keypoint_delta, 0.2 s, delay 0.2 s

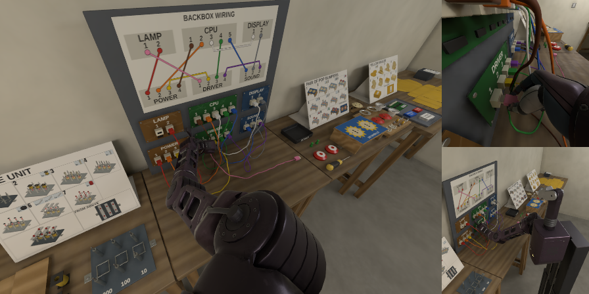R -72 610 656, -23 76 60, 95 6 30, 5, tips 8 28 105, 15 53 107, 5 38 52, -8 36 47, -18 35 43. Base. Head -65 43. Camera 1578, 0 68 73, 100 0 0

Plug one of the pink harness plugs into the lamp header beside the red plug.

R500500502501499500491499498t506524491i502474489m500500500r500500500l500499501 B500500500
